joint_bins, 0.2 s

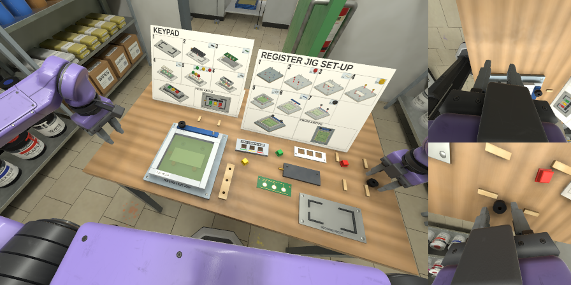R joints 148 105 33 108 -63 -117 -62, 393 -503 916, 0 0 -100, 94 35 0, 46. L joints 162 90 27 124 53 122 -115, 389 375 1013, 0 0 -100, 95 -30 0, 36. Torso joints 752. Base. Head 8 57. Camera 119 10 1455, 54 8 -84, 14 -99 0

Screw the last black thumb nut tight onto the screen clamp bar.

128 128 124 127 123 134 125 124 128 128 128 128 128 128 128 96 128 128 128 128 128 128
